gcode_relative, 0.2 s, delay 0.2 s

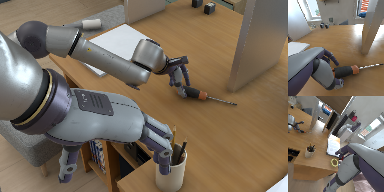R 371 -343 1238, 0 0 -100, 99 -12 0, 106, tips 16 -12 136, 28 115 137, 5 116 138, -18 116 134. L 775 80 875, 31 -31 -90, -59 -80 7, 24, tips 17 -18 137, 25 -81 138, 6 -36 98, -11 -30 87. Camera 296 -598 1606, 32 66 -68, 90 -44 0

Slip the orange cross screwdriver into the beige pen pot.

T2 G91 G1 X-0.2 Y-0.4 Z-0.7 A0.0 B0.0 C0.0 S24.7
T2 M100 (thumb) 0.0 -1.7 0.0
T2 M100 (index) 0.0 1.8 0.0
